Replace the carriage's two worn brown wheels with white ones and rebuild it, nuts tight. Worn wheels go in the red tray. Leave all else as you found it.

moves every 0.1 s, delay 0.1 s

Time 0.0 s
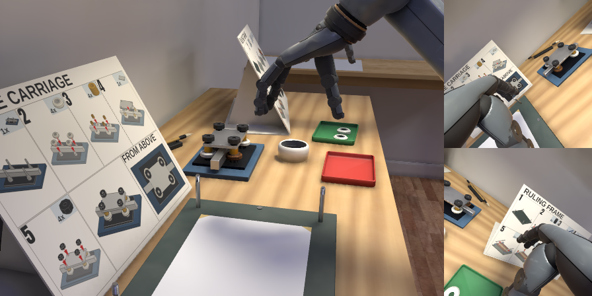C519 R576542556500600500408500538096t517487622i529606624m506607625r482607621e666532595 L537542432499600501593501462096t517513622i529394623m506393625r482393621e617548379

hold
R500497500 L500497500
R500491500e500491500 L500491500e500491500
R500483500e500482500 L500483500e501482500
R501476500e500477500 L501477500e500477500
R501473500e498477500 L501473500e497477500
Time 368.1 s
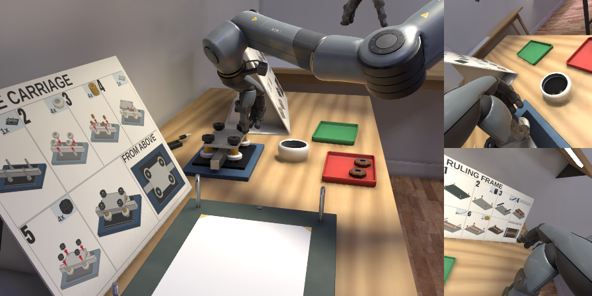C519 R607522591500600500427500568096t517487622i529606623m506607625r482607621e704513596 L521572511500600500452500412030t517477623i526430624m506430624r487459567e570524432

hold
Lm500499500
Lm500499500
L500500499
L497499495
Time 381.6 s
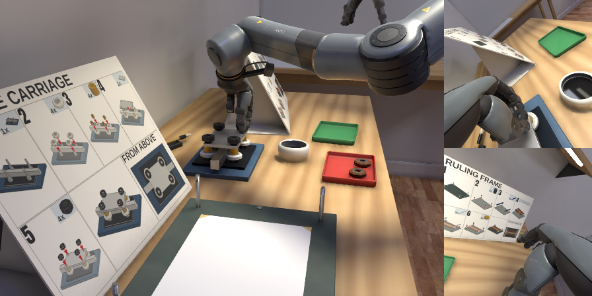C519 R608522591500600500427500568096t517487622i529606623m506607625r482607621e705513596 L517573514500600501479501402018t520471623i525435625m506438623r486457556e571523427

hold
L499501499500502500500
L499501499500507500500t498471488i498520493m500511495
L499501500500511500500t498470487m500512495
L499501500500508500500t498469487i498521493
hold
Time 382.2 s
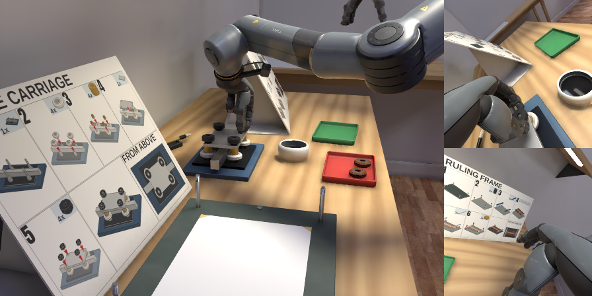C519 R608522591500600500427500568096t517487622i529606623m506607625r482607621e705513596 L517574514500600501471501404017t519470623i525434625m506438623r486457556e569522429

L500501500t497470487
hold
Lt497477492i499517495m500508497
Lt499492498i500506499m500503499
L500501500499501500500t500501500i500499500m500499500
Lt500501500i500499500m500499500
Lt499501500i500498500m500498500
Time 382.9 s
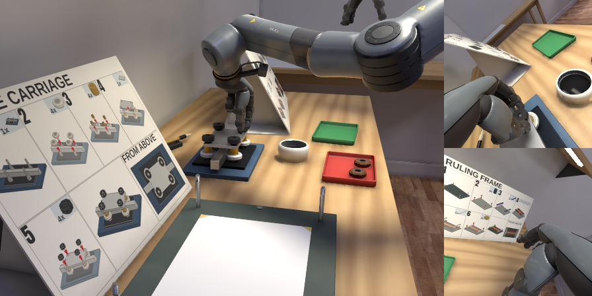C519 R608522591500600500427500568096t517487622i529606623m506607625r482607621e705513596 L517573514500600500469500405021t521472623i525432626m506437623r486457556e569522430

Lt499502500i500498500m500497500
Lt499505499i500495499m500493500r500501502
Lt497512500i501491499m500485501r500501505
L500499500t497519500i501487500m500479501r500501505
L500491500t498517500i501487500r500501505
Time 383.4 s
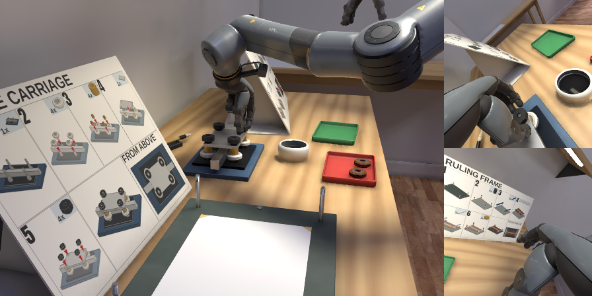C519 R608522591500600500427500568096t517487622i529606623m506607625r482607621e705513596 L517574514500600500468500405045t518483623i526422625m506422624r487458560e569522430

L500480500500501500500t499511500m500492500r500501505
L501469499500503500500t500503500r500501504
L504462499500504500500r500501503
L509461497500505500500
L514463494500506500500
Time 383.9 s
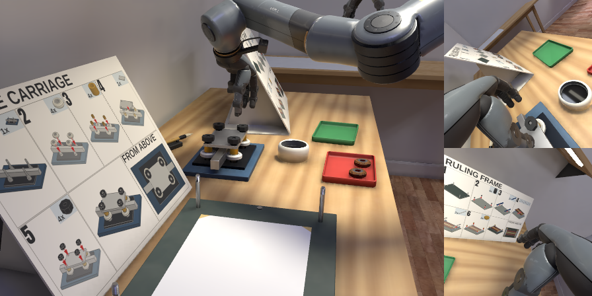C519 R608522591500600500427500568096t517487622i529606623m506607625r482607621e705513596 L519557513499600500463500407062t517493623i527414625m506414624r487460566e567517427

L520467491500506499500r500500501
L524469490500505499500
L525472489500505499500
L523474489500505499500
L519479491499505499500
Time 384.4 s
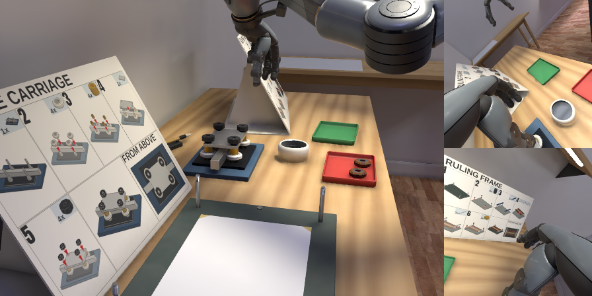C519 R608522591500600500427500568096t517487622i529606623m506607625r482607621e705513596 L530542508499600500454500411062t517493623i527414625m506414624r487460567e568513420

L514484494
L508492497500502499500
hold
hold
hold
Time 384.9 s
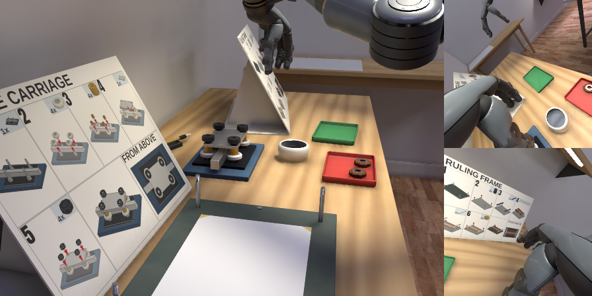C519 R608522591500600500427500568096t517487622i529606623m506607625r482607621e705513596 L535536505500600500450500413062t517493623i527414625m506414624r487460567e569511416

hold
hold
hold
hold
hold
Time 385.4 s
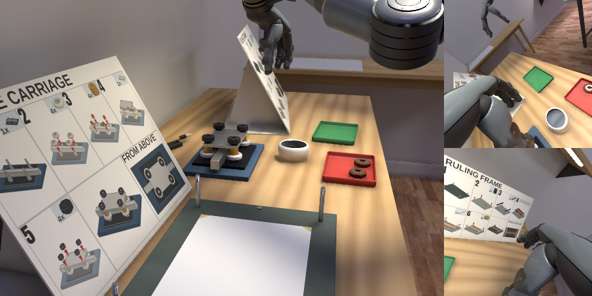C519 R608522591500600500427500568096t517487622i529606623m506607625r482607621e705513596 L535536505500600500450500413062t517493623i527414625m506414624r487460567e569511416

hold
hold
hold
hold
hold
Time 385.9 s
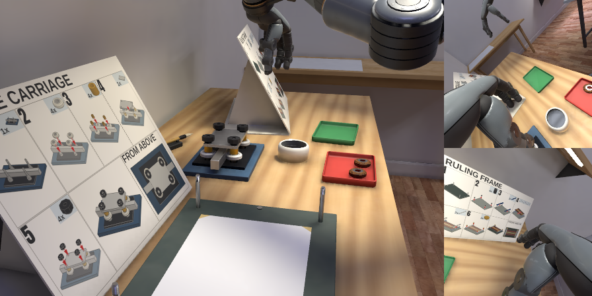C519 R608522591500600500427500568096t517487622i529606623m506607625r482607621e705513596 L535537505500600500450500413062t517493623i527414625m506414624r487460567e569511416

done
